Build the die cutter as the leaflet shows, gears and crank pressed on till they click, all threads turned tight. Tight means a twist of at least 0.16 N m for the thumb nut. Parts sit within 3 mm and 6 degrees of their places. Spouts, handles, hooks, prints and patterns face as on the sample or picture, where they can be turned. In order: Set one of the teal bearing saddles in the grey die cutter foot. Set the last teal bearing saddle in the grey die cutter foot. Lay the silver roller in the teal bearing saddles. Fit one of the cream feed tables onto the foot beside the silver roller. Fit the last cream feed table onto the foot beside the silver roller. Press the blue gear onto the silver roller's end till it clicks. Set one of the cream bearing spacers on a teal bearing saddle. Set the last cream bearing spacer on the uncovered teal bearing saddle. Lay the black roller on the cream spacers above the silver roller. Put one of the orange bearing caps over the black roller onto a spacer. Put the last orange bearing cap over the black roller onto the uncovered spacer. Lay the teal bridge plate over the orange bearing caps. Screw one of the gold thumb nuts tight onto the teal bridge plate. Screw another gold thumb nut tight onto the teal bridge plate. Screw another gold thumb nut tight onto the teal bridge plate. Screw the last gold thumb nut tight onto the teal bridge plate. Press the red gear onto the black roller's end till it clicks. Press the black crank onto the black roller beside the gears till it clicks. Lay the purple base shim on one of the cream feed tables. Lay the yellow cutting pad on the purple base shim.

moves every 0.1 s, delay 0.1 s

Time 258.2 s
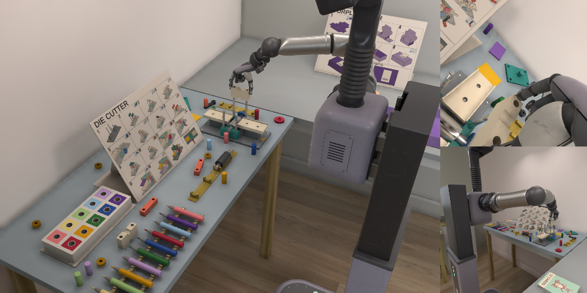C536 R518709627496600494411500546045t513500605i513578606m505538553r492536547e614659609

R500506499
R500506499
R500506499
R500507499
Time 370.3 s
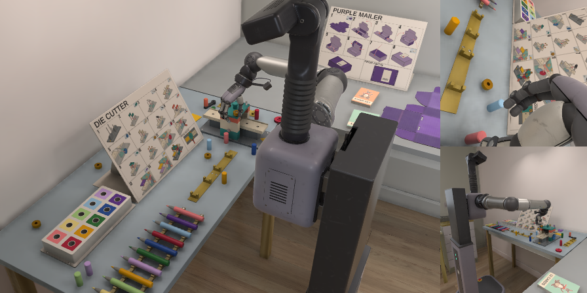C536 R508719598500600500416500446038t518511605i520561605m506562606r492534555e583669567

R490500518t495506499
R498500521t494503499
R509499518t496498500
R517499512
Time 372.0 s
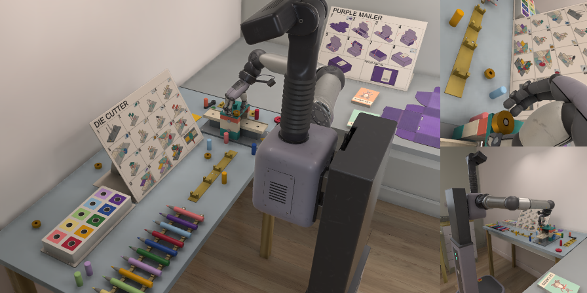C536 R513720605500600500416500446032t513517605i520561605m506562606r492534555e582668568

R496499491
R498499485
R497499481t499504499
R492499481t501507499
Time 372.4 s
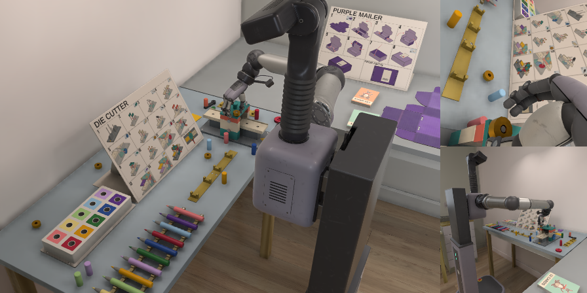C536 R511720604500600500416500446036t512513605i520561605m506562606r492534555e583669567

R485499486t501509499
R480499493t500511499
R479499503t498511499
R482499511
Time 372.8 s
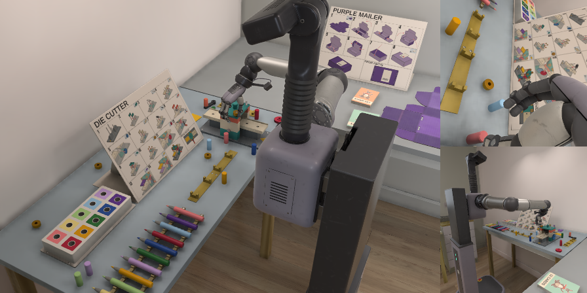C536 R510720598500600500416500446036t515513605i520561605m506562606r492534555e583669567

R490499517t496503499
R498499519t499498500
R508499517t500495501
R516499513
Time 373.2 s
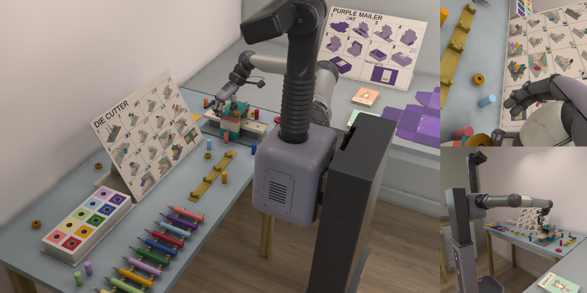C536 R504719603500600500416500446027t512522604i520561605m506562606r492534555e577664570

R522499505
R525499497t501497500
R520500494
hold
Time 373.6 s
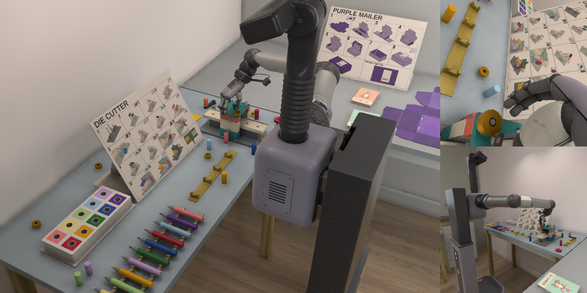C536 R510719606500600500416500446029t510519604i520561605m506562606r492534555e579666569

hold
Rt500501500
Rt500501500
hold
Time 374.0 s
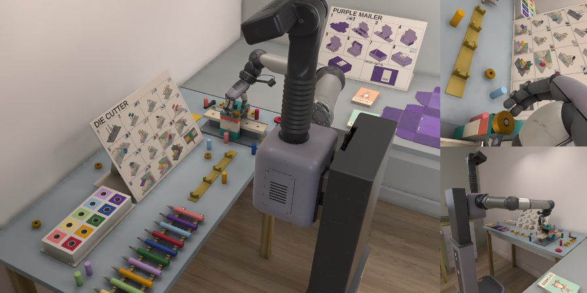C536 R513720605500600500416500446033t513516604i520561605m506562606r492534555e582668568

hold
R501499498t500504500i500497500m500495499
R501499498500501500500t500505500i500496500m500494499
Ri500496500
R500499498500502500500t500501500i500496500m500495500
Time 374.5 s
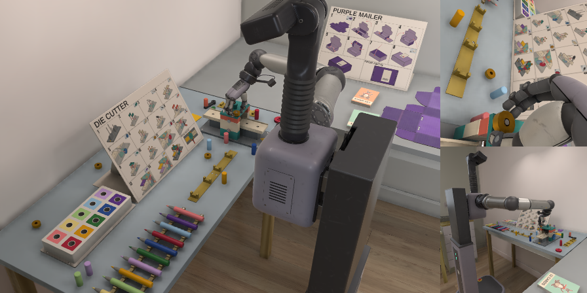C536 R513720605500600500416500446026t513520604i520559605m506558605r492534555e582669567

R500499499500503500500t500499500i500496500
R500499499500506500500i500496500m500496500
R500500499500511500500i500496500m500501500
R500500499500517500500i500496500
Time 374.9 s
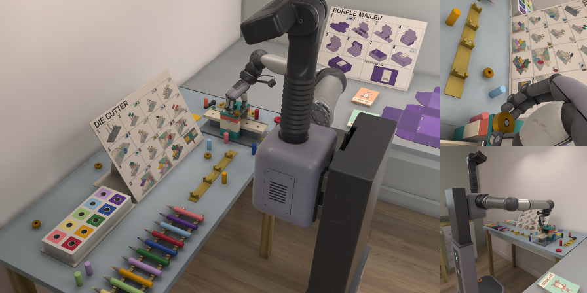C536 R513720605500600500413500450022t512519605i520554605m506554605r492534555e583670567

R500500499500525500500t500502500i501500500m500499500
R500499499500531500500t501512497i499496498m499493498r500500499
R500499499500536500500t502518495i499493497m499490496r500500497
R500499499501537500500t501514496i499494498m499492497
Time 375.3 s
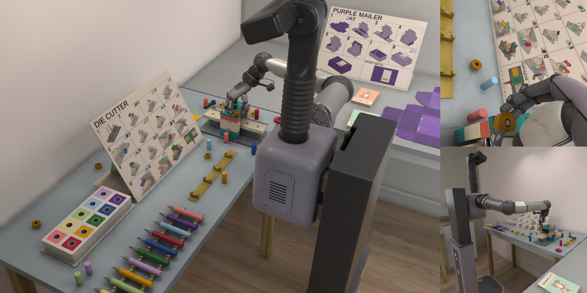C536 R513720604500600499403500477018t512522604i520552605m505554605r492534555e589674564

R499499499501538500500t502516495i499494498m500490496
R499499499500538500500t503518494i498492497m500489495r500500498
R499499499500539500500t504520494m499487495r500500498
R499499499500539500500t505521493i498491497m499487494r500500498
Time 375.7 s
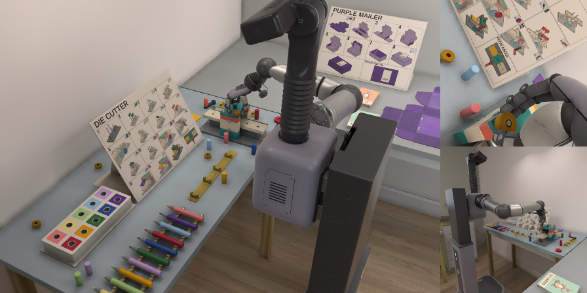C536 R513720604500600500401500514017t511523604i520551604m506554605r492534552e595679559

R499499499500539500500t506524491i499490497m499485493r500500498
R499499500500538500500t507526489i499489496m499484492r500500498
R499499500500538500500t508526490i498490496m498483492r500501498
R499499500500537500500t510526490
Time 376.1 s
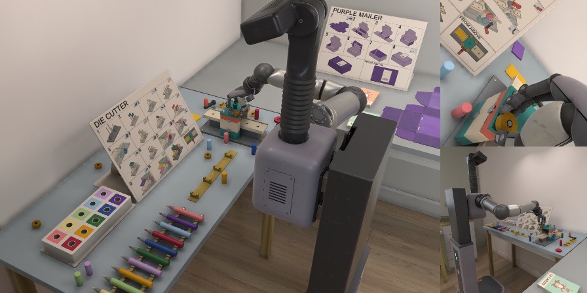C536 R513720604501600500420501559015t508524603i520549604m507555605r492534549e598680556

R499499500500531501500r500501499
R500499500501523501500
R500499500500517500500
R500499499500496500500t513526489i499492497r500501499
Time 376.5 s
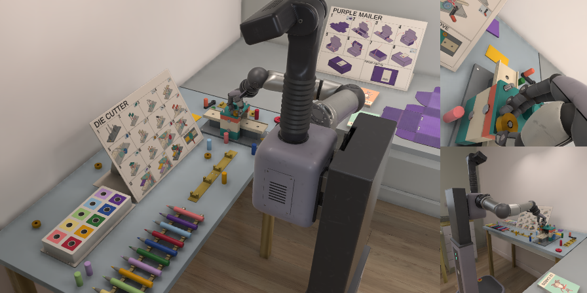C536 R512720604500600500443500582016t507524604i519549604m506555605r492535548e597678558

hold
R501499499500490500500
hold
hold
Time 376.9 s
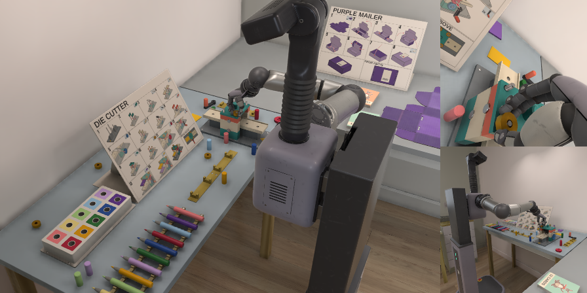C536 R513720604500600500438500579016t509524604i520550604m506555605r492536547e597679557

R499499499500499500500t507516495i498494498m499489495
R499499499500498500500t501503500i500499500m500498500
R500499499500496500500t500499500i500501500m500501500
R500499499500496500500t501498500i500503500m500503500
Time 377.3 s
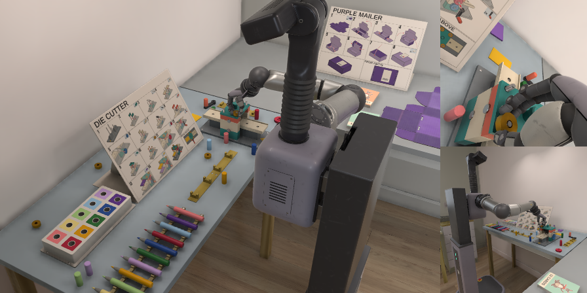C536 R513720604500600500436500577018t508523604i520550605m506556606r492536547e597679557

R500500499500495500500t501497500i500504500m500504500
R499500499500495500500t502495500i500507500m500506500r500499501
Rt502496500i500508500m500504499r500499504
R499499499t503497500r500499504
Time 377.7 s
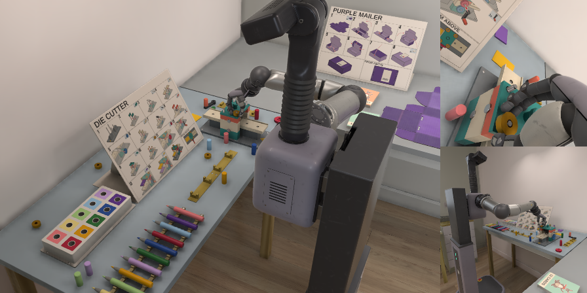C536 R513720604500600500432500573027t510519604i520556605m506561606r492535548e597679557

Ri500503501r500499505
Rr500499505
Rt501500501m499499501
hold
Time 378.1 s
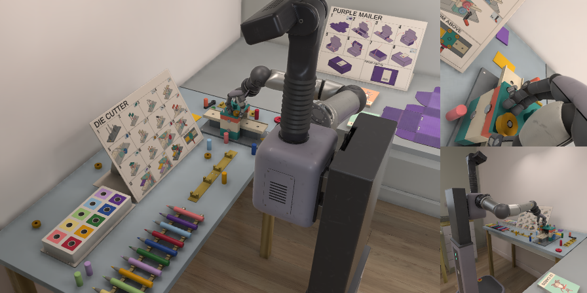C536 R513720604500600500432500573032t512517604i520561605m506562605r492534553e597679557

R500494499i500501500m500499500r500500501
R500485499
R496479497500496500500t500499500i500502500m500501500
R490478492500489500500m500502500
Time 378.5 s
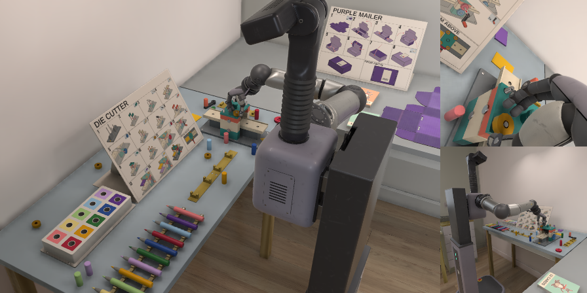C536 R513717604500600500432500573032t513517605i520562606m505561605r492534555e598679557

R483486486500479500500
R478497481500471500500
R476507479500465500500
R476512479500462500500
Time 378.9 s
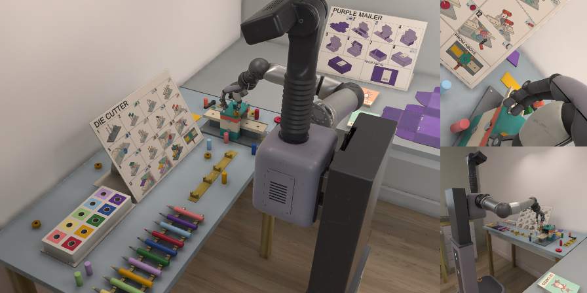C536 R507713600500600500416500554034t512516605i520563606m505563605r492534555e596678558

R478514479500461500500
R478515480500460500500
R479515481500460500500
R479516482500460500500
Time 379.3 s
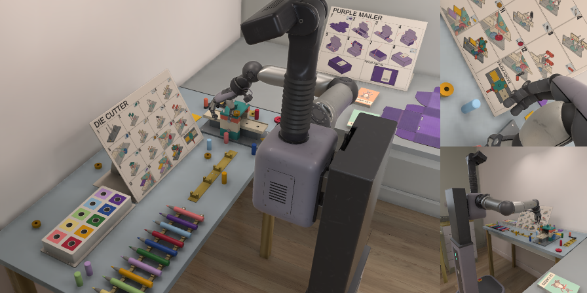C536 R501718594500600500402500518034t512516605i520563606m505563605r492534555e592675562

R479516481500461500500
R479517481500461500500
R479517480500462500500
R479518481500464501500
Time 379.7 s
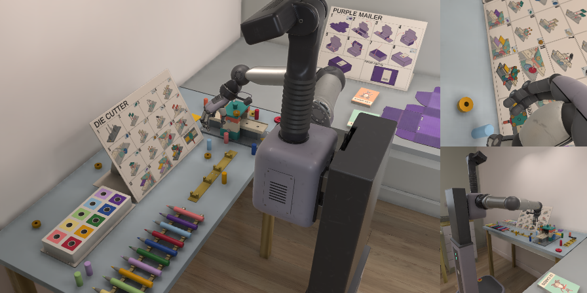C536 R493724587501600500405501468034t512516605i520563606m505563605r492534555e582668567

R482516483500470501500
R486513487500478501500
R491509491500486501500
hold
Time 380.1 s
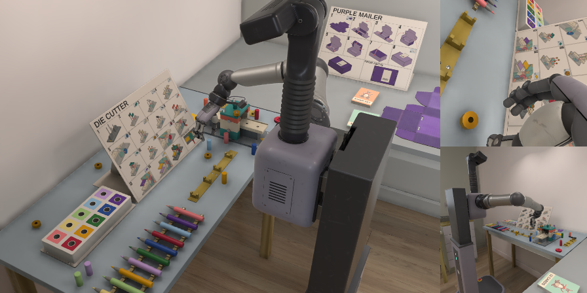C536 R488729582500600500421500439034t512516605i520563606m505563605r492534555e570663572

R498501497500497500500
hold
R500499499
hold
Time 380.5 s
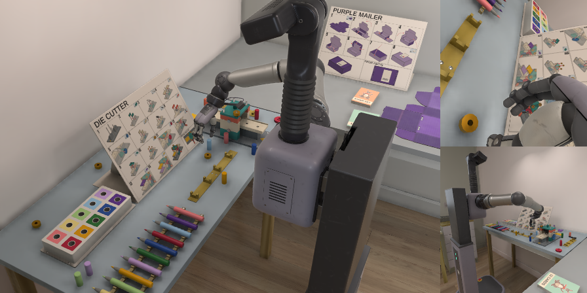C536 R487730581500600499424500435034t512516605i520563606m505563605r492534555e567662572

hold
hold
hold
R501499499
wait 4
R500506498501498500500
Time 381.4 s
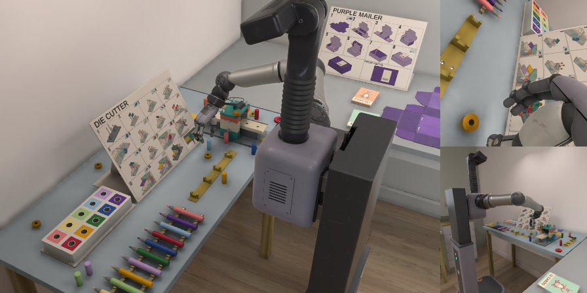C536 R487730581500600500424500435034t512516605i520563606m505563605r492534555e567662572

R501514495501497500500
R502524492500495500500
R502530491500494500500
R502531492500494500500
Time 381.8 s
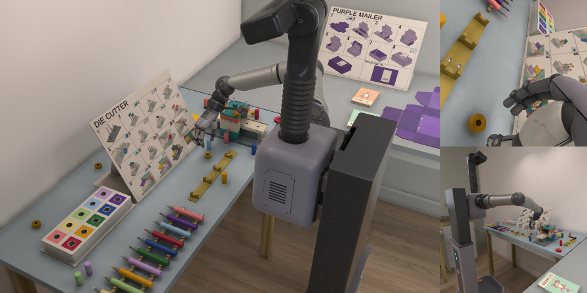C536 R488735580500600500426500432034t512516605i520563606m505563605r492534555e566663572

R501529494
R501524496
R500519498
R501512499
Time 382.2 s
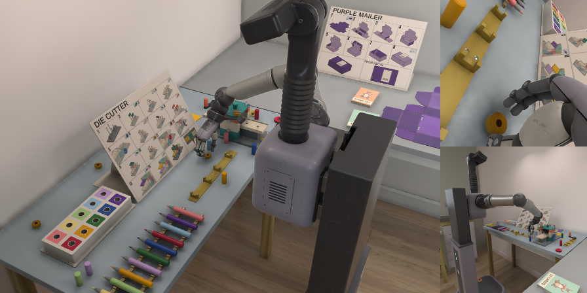C536 R488745578500600500429500429034t512516605i520563606m505563605r492534555e562664573

R500505499
hold
Rt500505500i500495500m500496500
Rt500506500i500494500m500495500
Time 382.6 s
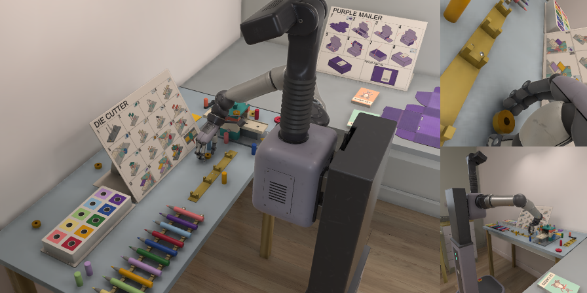C536 R488747578500600500429500429034t512516605i520563606m505563605r492534555e561665573

Rt500506500i500494500m500495500
Rt500505500i500494500m500495500
Rt500505500i500494500m500495500
Rt500500499i500494500m500495500
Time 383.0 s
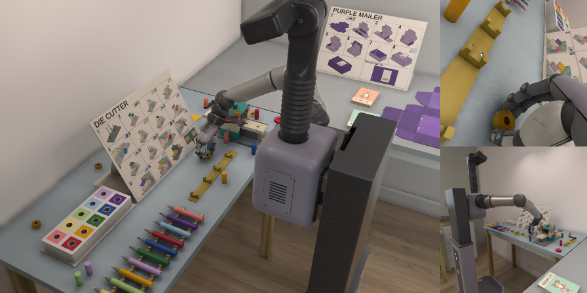C536 R488747578500600500429500429021t513522605i520555606m505557605r492534555e561665573

Rt500504499i499497499m500498499
Rt501512497i499495498m500497498r500500498
Rt502519494i498494497m500495497
Rt502519494i499492497m500493497r500500497
